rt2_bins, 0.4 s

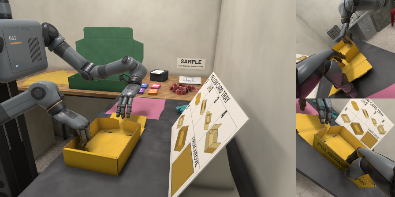R 459 -224 31, 0 0 -100, 100 0 0, 0, tips 17 41 124, 24 55 124, 6 54 124, -13 52 120. L 567 8 55, -2 -23 -97, 10 97 -23, 96, tips 17 13 122, 29 -106 123, 6 -107 124, -18 -107 121. Base. Camera 803 -809 444, -15 92 -35, 99 16 1

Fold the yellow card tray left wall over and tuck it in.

0 128 128 128 128 128 128 254 128 128 128 128 128 128 128 128 128 128 128 128 128 130 124 99 131 128 70 128 116 129 126 145 129 128 143 128 129 142 128 128 128 128
